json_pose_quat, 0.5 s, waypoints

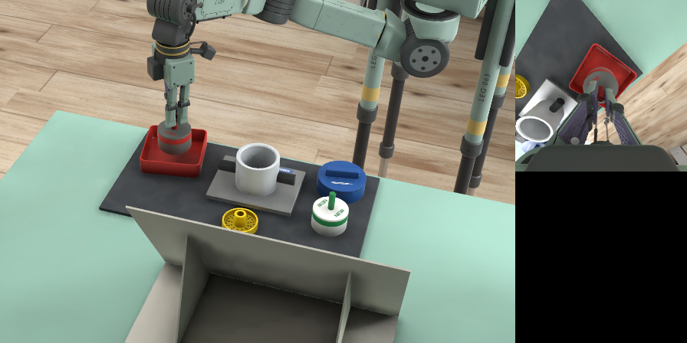R 731 -341 119, 0 0 -100, -56 -83 0, 10. Camera 1892 395 1114, -70 -33 -64, -46 89 4
{"arm": {"position": [0.731, -0.341, 0.119], "rotation": [0.000, 0.957, -0.291, 0.000], "gripper": 0.010}}

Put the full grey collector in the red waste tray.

{"arm": {"position": [0.730, -0.341, 0.088], "rotation": [-0.001, 0.957, -0.291, 0.001], "gripper": 0.000}}
